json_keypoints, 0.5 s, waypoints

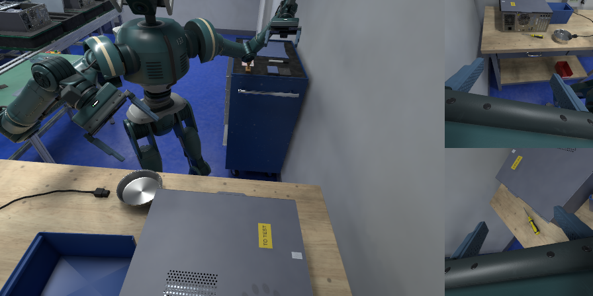R 492 -300 1224, 68 42 -59, 18 -89 -42, 110. L 338 408 1256, 50 -74 -45, -85 -51 -11, 110. Camera 927 -429 1576, -54 50 -68, 65 76 4
{"right": {"points": [409.9, -350.7, 1295.0, 480.0, -242.2, 1251.1, 503.8, -357.6, 1196.3]}, "left": {"points": [277.4, 496.4, 1310.1, 282.5, 374.7, 1248.6, 393.2, 441.2, 1263.5]}}

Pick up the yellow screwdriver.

{"right": {"points": [473.9, -202.1, 1177.7, 527.9, -96.6, 1110.0, 557.1, -217.0, 1070.5]}, "left": {"points": [277.3, 496.5, 1310.3, 282.4, 374.7, 1248.9, 393.1, 441.2, 1263.8]}}
